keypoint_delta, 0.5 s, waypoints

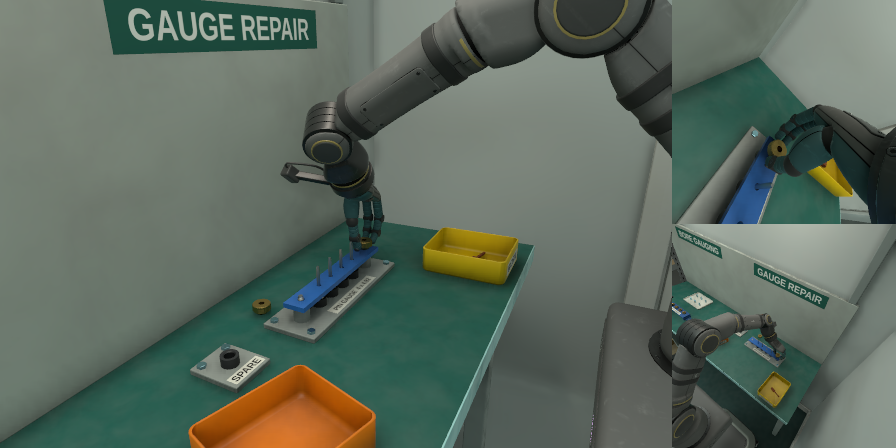R 35 289 708, 0 100 0, 55 0 83, 25, tips 13 20 105, 20 57 105, 6 57 105. Base. Camera 1142, -1 35 94, 100 3 0

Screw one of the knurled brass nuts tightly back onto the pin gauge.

R500500499551500492451500504t500498500i500503500m500504500 B500500500
